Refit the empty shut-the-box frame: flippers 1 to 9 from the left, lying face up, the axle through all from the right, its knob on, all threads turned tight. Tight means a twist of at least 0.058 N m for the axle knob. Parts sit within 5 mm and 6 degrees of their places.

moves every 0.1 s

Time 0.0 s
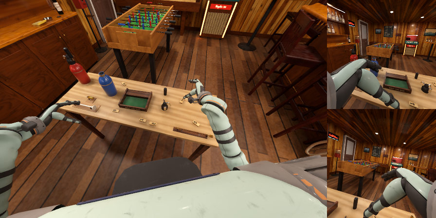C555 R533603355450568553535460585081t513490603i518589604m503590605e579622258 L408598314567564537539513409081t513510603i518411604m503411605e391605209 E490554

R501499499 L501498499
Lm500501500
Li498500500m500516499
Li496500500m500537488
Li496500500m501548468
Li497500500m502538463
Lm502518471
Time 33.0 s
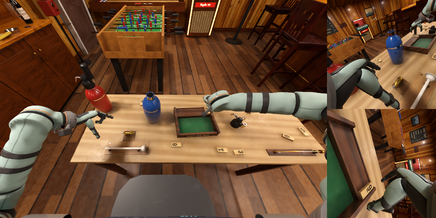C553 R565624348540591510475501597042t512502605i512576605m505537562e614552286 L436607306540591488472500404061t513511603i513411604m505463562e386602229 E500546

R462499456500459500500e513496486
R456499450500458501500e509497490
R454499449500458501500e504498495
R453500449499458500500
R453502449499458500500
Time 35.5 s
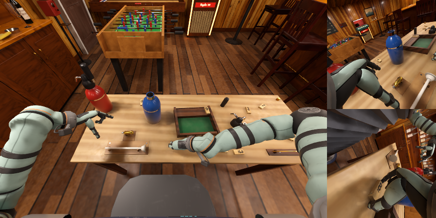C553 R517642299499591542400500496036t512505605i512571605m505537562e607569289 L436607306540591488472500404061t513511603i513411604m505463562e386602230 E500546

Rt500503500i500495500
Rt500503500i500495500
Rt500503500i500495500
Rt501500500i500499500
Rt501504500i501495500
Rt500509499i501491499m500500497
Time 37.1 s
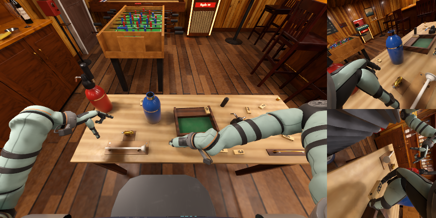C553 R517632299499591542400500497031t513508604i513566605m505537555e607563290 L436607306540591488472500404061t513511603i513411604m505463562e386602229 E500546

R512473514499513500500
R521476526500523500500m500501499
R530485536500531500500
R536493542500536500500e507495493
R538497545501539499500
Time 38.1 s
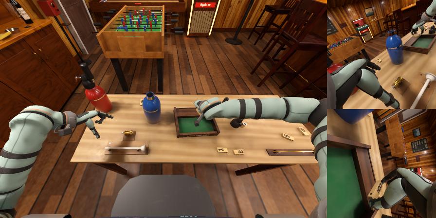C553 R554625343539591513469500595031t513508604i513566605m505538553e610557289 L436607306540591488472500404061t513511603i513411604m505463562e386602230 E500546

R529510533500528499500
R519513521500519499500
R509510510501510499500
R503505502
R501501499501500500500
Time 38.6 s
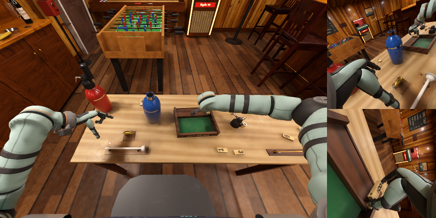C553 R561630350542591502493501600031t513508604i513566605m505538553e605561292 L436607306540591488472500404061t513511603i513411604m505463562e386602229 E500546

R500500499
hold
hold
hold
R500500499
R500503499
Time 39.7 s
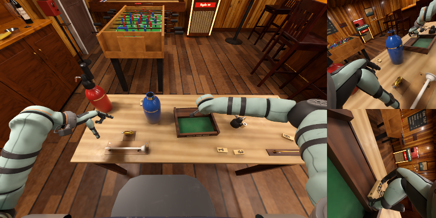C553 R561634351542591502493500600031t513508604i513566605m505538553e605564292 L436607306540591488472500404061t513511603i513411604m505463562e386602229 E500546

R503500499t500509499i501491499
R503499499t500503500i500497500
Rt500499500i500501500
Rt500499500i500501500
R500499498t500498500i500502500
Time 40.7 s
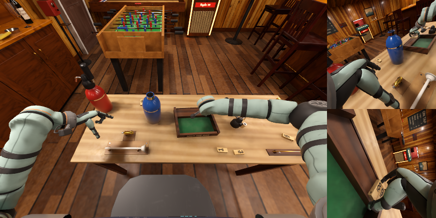C553 R562635349542591502493500600039t512503604i513572605m505537554e606564291 L436607306540591488472500404061t513511603i513411604m505463562e386602229 E500546

Rm500500505
Rm500500505
R500499499t500501500m500500504
hold
Rm500500502
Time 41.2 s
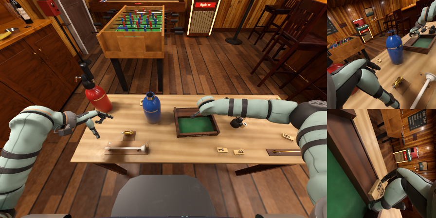C553 R562635349542591502493500600038t513505604i513573605m505537561e606564291 L436607306540591488472500404061t513511603i513411604m505463562e386602229 E500546

hold
Re502515494
Re503533486
Re502541481
Re498542480
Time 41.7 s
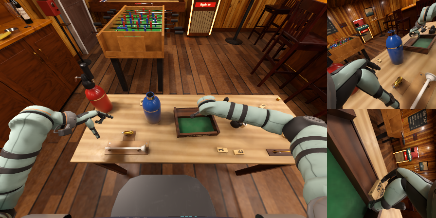C553 R562634349541591502493501600038t513505604i513573605m505537562e607576286 L436607306540591488472500404061t513511603i513411604m505463562e386602229 E500546

Re493543479
R500499499e488543479
Re483542478
Re478541478
Re474539479
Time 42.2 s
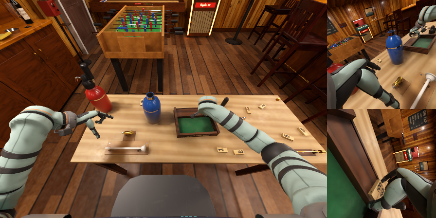C553 R562635349541591502493501600038t513505604i513573605m505537562e600599274 L436607306540591488472500404061t513511603i513411604m505463562e386602229 E500546

Re473533482
R500499499501500499500e482519489
hold
hold
R500497501
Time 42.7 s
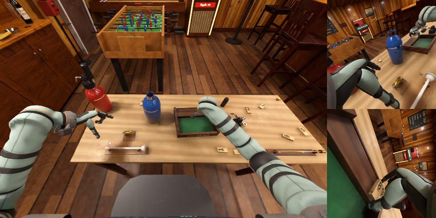C553 R562635349542591502494500600038t513505604i513573605m505537562e592608269 L436607306540591488472500404061t513511603i513411604m505463562e386602229 E500546

R501494503
R501488502
R500483500t500498500i500503500
R500485499t500497500
R501486499
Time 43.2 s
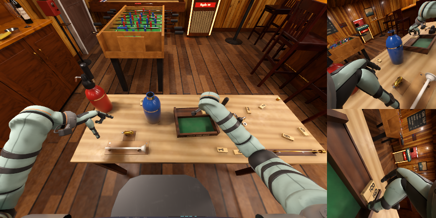C553 R562629350542591503493500600040t512504604i512575605m505537562e591607271 L436607306540591488472500404061t513511603i513411604m505463562e386602229 E500546

R503477497501498500500
R508466493500495500500
R527463480500484500500
R545466465500472500500
R550477452499463500500
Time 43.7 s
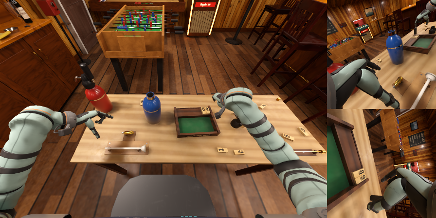C553 R576612339539591516463500593042t512502604i513576605m505537562e607601262 L436607306540591488472500404061t513511603i513411604m505463562e386602229 E500546

R545491445499459500500
R529506441500458500500e540472416
R512519438500458500500e518483421
R495531435500458500500e504491430
R483539435500460501500e494497441
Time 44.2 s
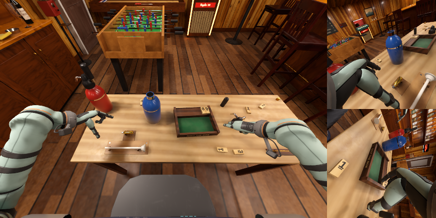C553 R583621307516590540407500537042t512502604i513576605m505537562e626589220 L436607306540591488472500404061t513511603i513411604m505463562e386602230 E500546

R479538444499467501500e490501458
R481531457499475500500
R489520476499486500500
R496510491
R499504498
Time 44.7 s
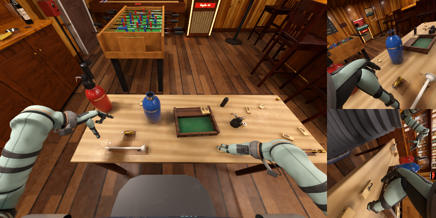C553 R576634292503591542400500507042t512502604i513576605m505537562e622590207 L436607306540591488472500404061t513511603i513411604m505463562e386602230 E500546

hold
hold
R500499499
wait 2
R500502499
R500507499
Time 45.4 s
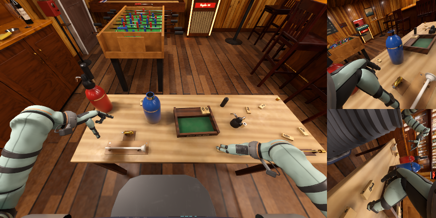C553 R576635292503591542400500508042t512502604i513576605m505537562e622591207 L436607306540591488472500404061t513511603i513411604m505463562e386602230 E500546

R500511499
R500513499500499500500
R500512499
R499508499t500504500i500497500
R499503499t500506500i500495500
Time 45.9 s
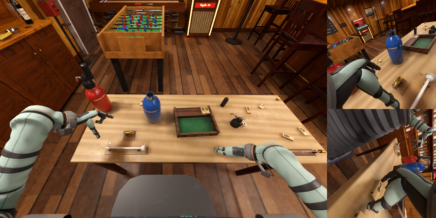C553 R576642292503591542400500507041t513502604i513576605m505537562e619594206 L436607306540591488472500404061t513511603i513411604m505463562e386602230 E500546

R499500500i500495500
R498498500t500505500i500495500
Ri500495500
R499498499t500503500i500495500
Rt500499500i500498500
Rt500503500i500496500
Rt501508500i501493500m500500498
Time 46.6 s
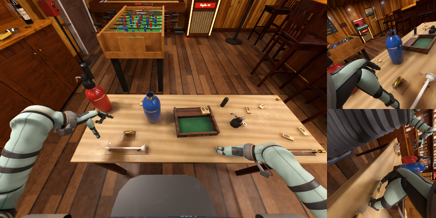C553 R575642293503591542400500507031t512509604i513568605m505537562e619594207 L436607306540591488472500404061t513511603i513411604m505463562e386602230 E500546

Rt501512499i501490499m500500497
hold
Rt501512499i501488499m500500497
R500496499m500500497
R500493499
R500490499m500500497
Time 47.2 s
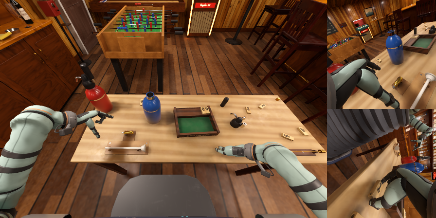C553 R575640292503591542400500507030t513510604i513567606m505537557e620594207 L436607306540591488472500404061t513511603i513411604m505463562e386602230 E500546

R500488499e502497500
R500488500
R499489500m500500498
R498485501500502500500
R494481506500505500500
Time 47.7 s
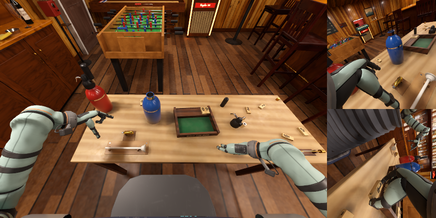C553 R575634293503591541400500508030t513510604i513567606m505537554e622591208 L436607306540591488472500404061t513511603i513411604m505463562e386602230 E500546

R481485519500514500500m500501498e496514519
R467492532500524500500e482536533
R458495543500531500500e464552547
R453497549501535500500e443558556
R451497552501537500500e426553559
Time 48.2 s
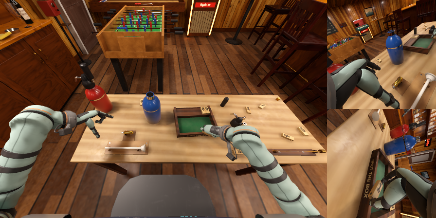C553 R557630311522591535415500552030t513510604i513567606m505538552e607611228 L436607306540591488472500404061t513511603i513411604m505463562e386602230 E500546

R451497551501537500500e414540558
R451497550501537500500e410524555
R450497549501537500500e423504558
R451498548500535499500e442487563
R457498545501532499500e455476561
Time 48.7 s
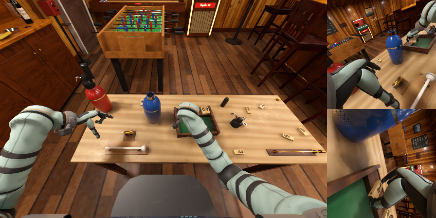C553 R529630341540591510474501597030t513510604i513567606m505538552e565620260 L436607306540591488472500404061t513511603i513411604m505463562e386602230 E500546

R471498532501523499500e469478544
R484498516501513500500e481485523
R494498505
R499498500
hold
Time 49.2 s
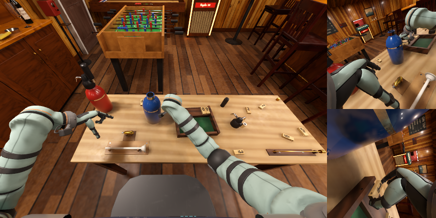C553 R522630348542591504492500600030t513510604i513567606m505538552e555613273 L436607306540591488472500404061t513511603i513411604m505463562e386602230 E500546

R501499500500500500500
hold
hold
hold
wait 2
R502499499
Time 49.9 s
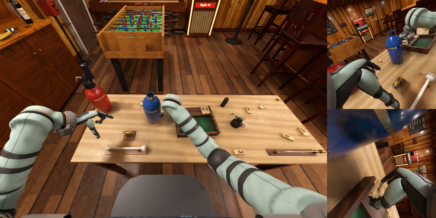C553 R522630348542591503492500600030t513510604i513567606m505538552e555613273 L436607306540591488472500404061t513511603i513411604m505463562e386602230 E500546

hold
hold
hold
R501501499
R501503499
R502505499501501500500
